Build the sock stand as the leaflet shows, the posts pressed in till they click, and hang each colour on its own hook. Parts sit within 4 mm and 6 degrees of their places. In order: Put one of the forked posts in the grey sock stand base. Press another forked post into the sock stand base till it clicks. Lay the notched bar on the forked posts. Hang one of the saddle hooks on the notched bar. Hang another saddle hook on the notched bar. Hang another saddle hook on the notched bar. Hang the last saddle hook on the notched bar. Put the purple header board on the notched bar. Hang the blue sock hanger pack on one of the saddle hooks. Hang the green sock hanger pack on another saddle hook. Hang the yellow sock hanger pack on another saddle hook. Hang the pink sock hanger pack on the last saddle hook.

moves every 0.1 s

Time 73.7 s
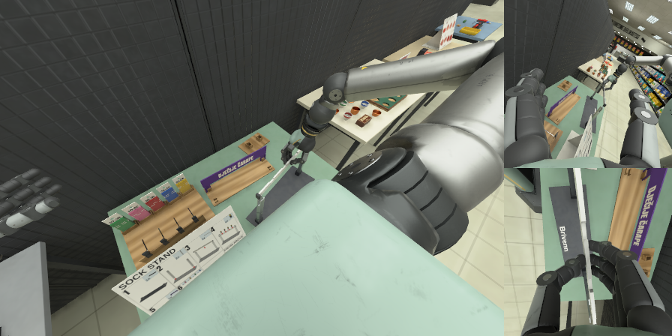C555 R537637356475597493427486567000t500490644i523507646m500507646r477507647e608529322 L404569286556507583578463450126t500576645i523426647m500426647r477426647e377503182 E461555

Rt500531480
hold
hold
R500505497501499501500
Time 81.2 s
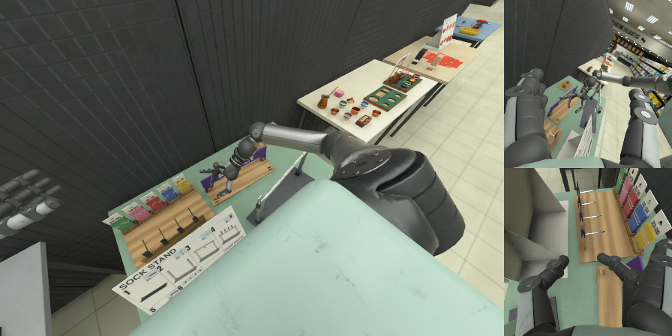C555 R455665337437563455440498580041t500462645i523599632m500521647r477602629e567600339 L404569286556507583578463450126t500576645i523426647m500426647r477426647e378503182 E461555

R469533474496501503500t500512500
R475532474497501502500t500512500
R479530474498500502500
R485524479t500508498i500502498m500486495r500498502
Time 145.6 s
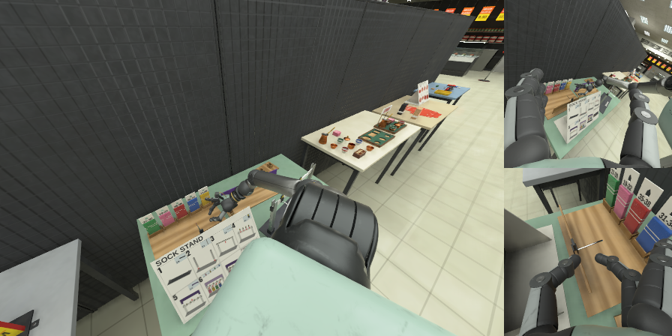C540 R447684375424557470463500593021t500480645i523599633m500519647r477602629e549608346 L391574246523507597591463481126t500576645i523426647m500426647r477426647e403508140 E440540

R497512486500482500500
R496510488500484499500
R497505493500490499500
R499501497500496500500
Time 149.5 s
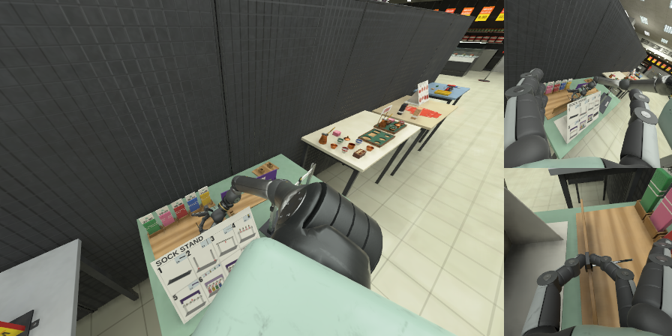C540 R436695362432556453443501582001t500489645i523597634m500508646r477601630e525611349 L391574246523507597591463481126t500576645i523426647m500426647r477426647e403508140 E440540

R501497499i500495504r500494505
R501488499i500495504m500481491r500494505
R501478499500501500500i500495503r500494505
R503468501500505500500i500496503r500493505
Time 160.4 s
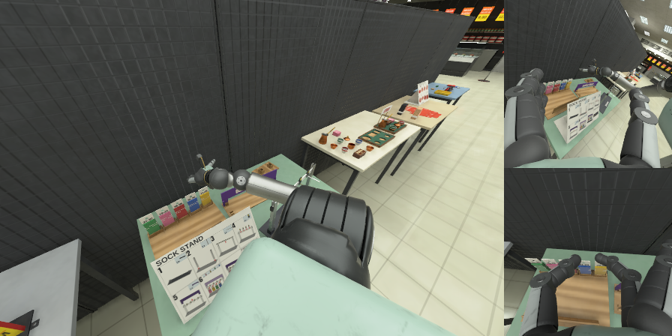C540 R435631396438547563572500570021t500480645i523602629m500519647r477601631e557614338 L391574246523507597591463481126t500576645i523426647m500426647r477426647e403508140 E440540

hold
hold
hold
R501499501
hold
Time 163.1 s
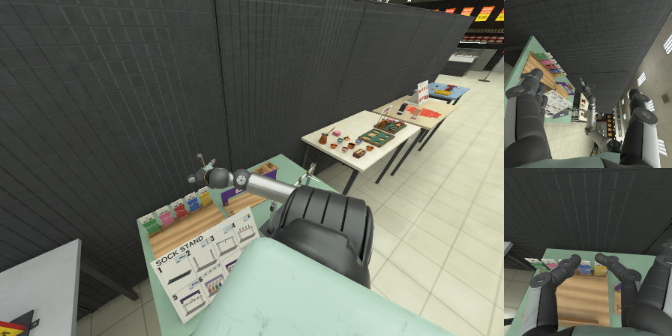C540 R435631396438547563572500570021t500480645i523602629m500519647r477601631e557614338 L359581230499514599513402514126t500576645i523426647m500426647r477426647e411526118 E440540

L476508484501489468500e504524487
L477510484502489466500e504527487
L478510484503489465500e504525489
L479512485503489463500e503526491
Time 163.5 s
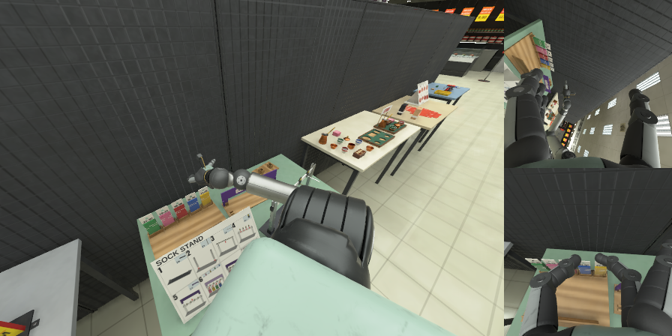C540 R435631396438547563572500570021t500480645i523602629m500519647r477601631e557614338 L348585223490515598461408510126t500576645i523426647m500426647r477426647e413537112 E440540

L479513486504489461500e502529492
L481514488506490461500e501530494
L482515489506490460500e500530496
L482516490507490458500e501533497
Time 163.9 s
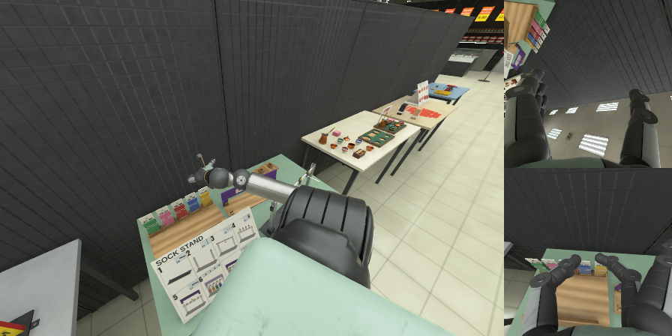C540 R435630396438547563572500570021t500480645i523602629m500519647r477601631e557614338 L338591217484515598416446495126t500576645i523426647m500426647r477426647e414549110 E440540

L483516493508490458500
L484517495508490457500
L484519496508491456500
L485519498508491455500
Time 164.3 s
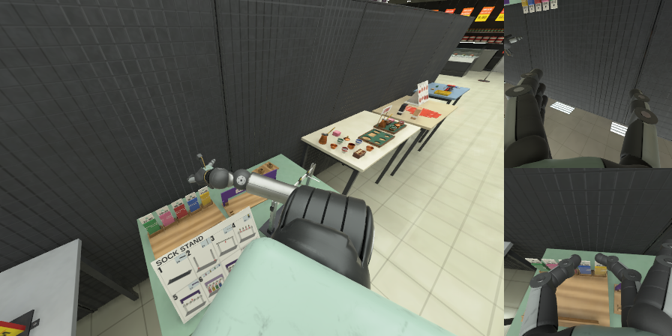C540 R435631396438547563572500570021t500480645i523602629m500519647r477601631e557614338 L330600215480516597403510479126t500576645i523426647m500426647r477426647e413563110 E440540

L488519502508492455500e493527509
L490518505509493456500
L491518508509493455500
L494517510509494455500e490526515
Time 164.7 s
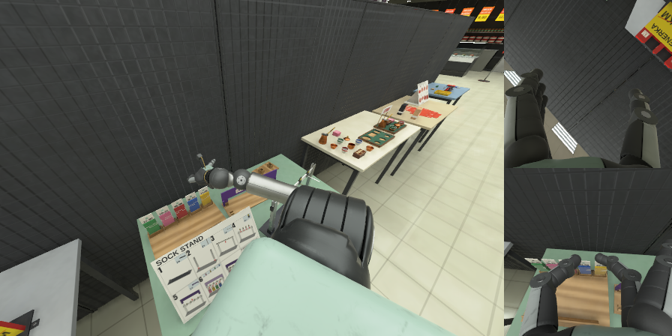C540 R435630396438547563572500570021t500480645i523602629m500519647r477601631e557614338 L325608217481517597434571475126t500576645i523426647m500426647r477426647e410575115 E440540

L496515513508495456500e490522516
L498514516508496456500e489521518
L499513518507497457500e488520520
L501511520507497458500e488518520
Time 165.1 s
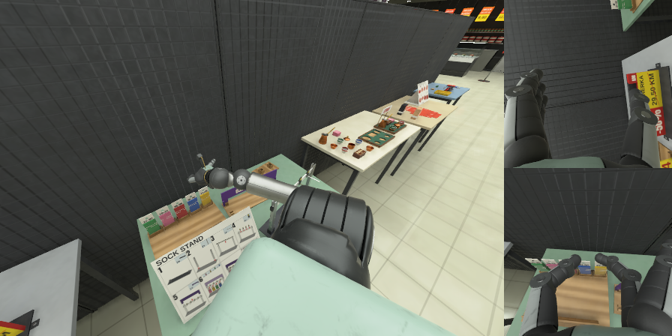C540 R435630396438547563572500570021t500480645i523602629m500519647r477601631e557614338 L323615224486516598495598483126t500576645i523426647m500426647r477426647e406584122 E440540

L503509522506498459500e488516521
L504508523505499460500e487515523
L505506524504500461500e488512523
L507504524504501463500
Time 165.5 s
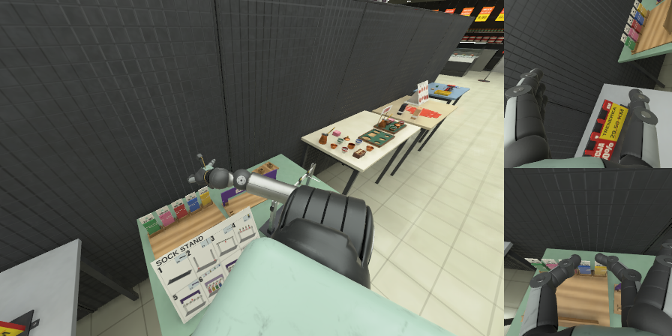C540 R435631396438547563572500570021t500480645i523602629m500519647r477601631e557614338 L324619234494515599553585491126t500576645i523426647m500426647r477426647e401590131 E440540

L508502524503501464500
L508501524502502466500
L509499523501502468500e489504521
L510498523500502469500e490502519
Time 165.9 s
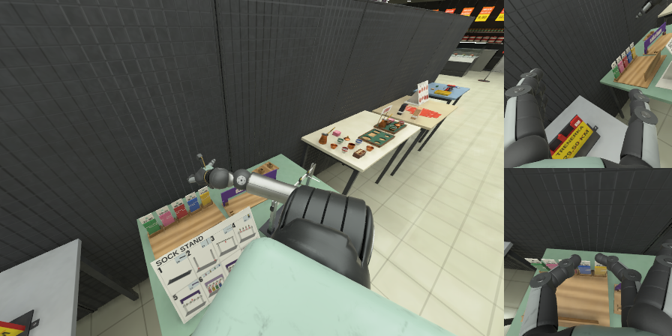C540 R435631396438547563572500570021t500480645i523602629m500519647r477601631e558614338 L328620244504512599588546491126t500576645i523426647m500426647r477426647e397594141 E440540

L510497521500503472500
L510497520500503474500
L510496519499503475500
L510495517498503477500
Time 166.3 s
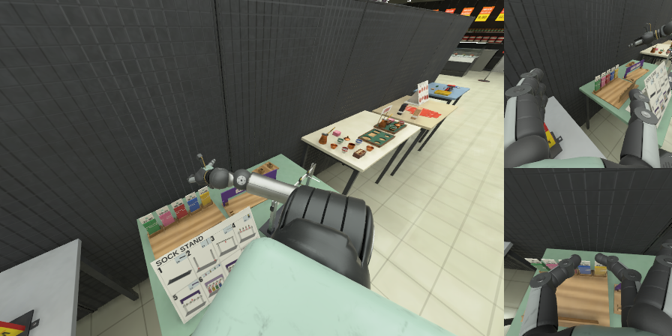C540 R435631396438547563572500570021t500480645i523602629m500519647r477601631e558614338 L332619253512510599599507487126t500576645i523426647m500426647r477426647e393596149 E440540

L509495515498503480500
L509495514499503482500e493498514
L508496512499503484500
L507495510498502487500
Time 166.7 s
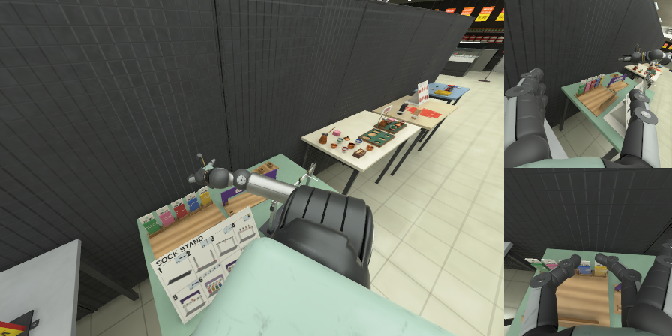C540 R435630396438547563572500570021t500480645i523602629m500519647r477601631e558614338 L335618260519507598596478483126t500576645i523426647m500426647r477426647e391596155 E440540

L507495508498502489500
L506496506499502491500
L505497505499501494500
L504498503499501496500
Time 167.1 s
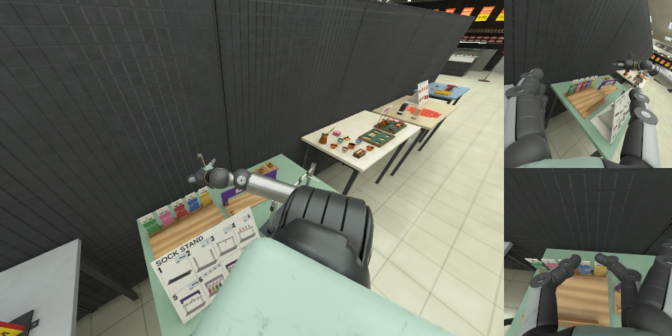C540 R435630396438547563572500570021t500480645i523602629m500519647r477601631e558614337 L337616263523507597592465481126t500576645i523426647m500426647r477426647e390596158 E440540

hold
L501499499500500499500
hold
hold
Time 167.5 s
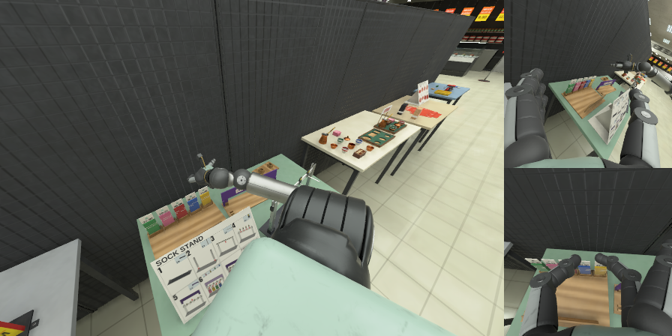C540 R435630396438547563572500570021t500480645i523602629m500519647r477601631e558614338 L338616263523507597591463481126t500576645i523426647m500426647r477426647e390596159 E440540

L502499500
hold
B500499500
B498495500
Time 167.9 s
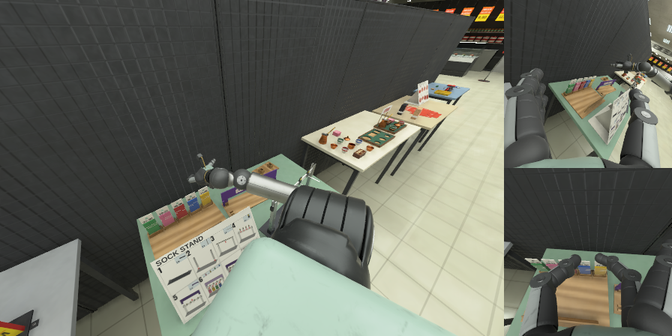C540 R435630396438547563572500570021t500480645i523602629m500519647r477601631e558614338 L338616264523507597591463481126t500576645i523426647m500426647r477426647e390596159 E440540

B495489500
B492483500
B489477500
B486470500
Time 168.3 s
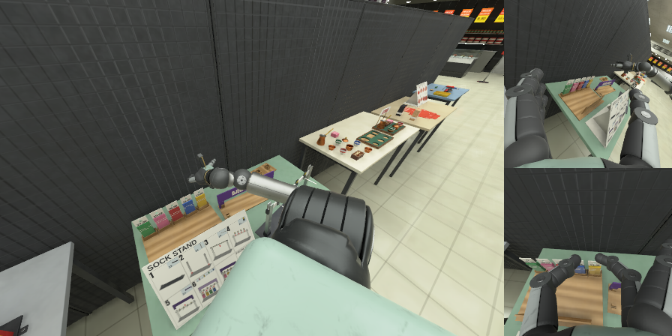C540 R436630396439547563572500570021t500480645i523602629m500519647r477601631e557614337 L338616264523507597591463481126t500576645i523426647m500426647r477426647e389596158 E440540

B484464500
B482460500
B479455500
B477451500
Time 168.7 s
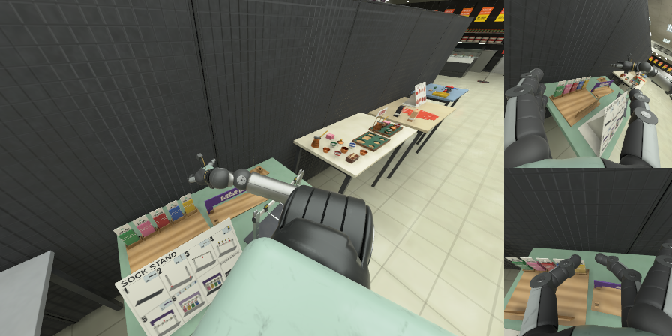C540 R435630396439547563572500570021t500480645i523602629m500519647r477601631e556614336 L338616263523507597591463481126t500576645i523426647m500426647r477426647e388596157 E440540

B476446500
B474442500
B473441500
B471438500
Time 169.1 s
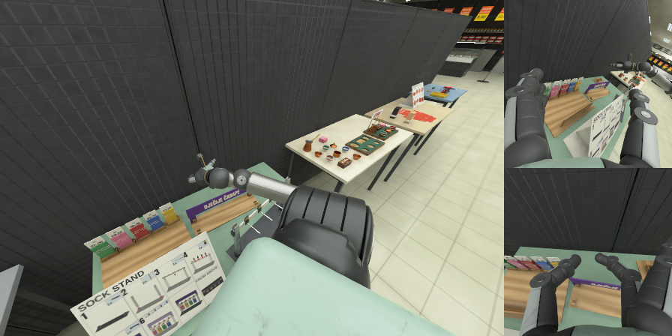C540 R435630396438547563572500570021t500480645i523602629m500519647r477601631e555614335 L338616263523507597591463481126t500576645i523426647m500426647r477426647e387596156 E440540

B471435500
B471435500
B470434500
B470435501
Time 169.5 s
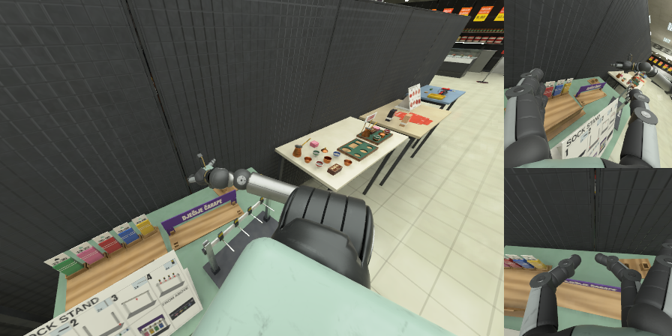C540 R435630396438547563572500570021t500480645i523602629m500519647r477601631e555614335 L338616263523507597591463481126t500576645i523426647m500426647r477426647e387596156 E440540

B471437500
B471437500
B472437500
B473441501
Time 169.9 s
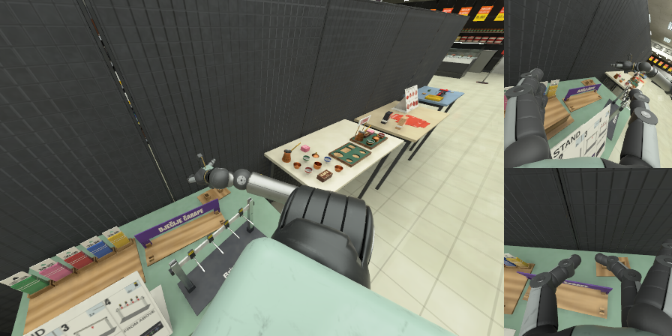C540 R435630396438547563572500570021t500480645i523602629m500519647r477601631e555614336 L338616264523507597591463481126t500576645i523426647m500426647r477426647e387596157 E440540

B475445500
B476449500
B478451500
B481457500
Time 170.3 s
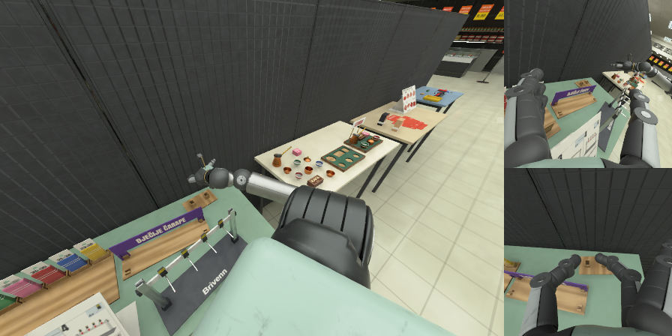C540 R435630396438547563572500570021t500480645i523602629m500519647r477601631e555614336 L338616263523507597591463481126t500576645i523426647m500426647r477426647e387596157 E440540

B483461500
B485468500
B488474500
B490479500
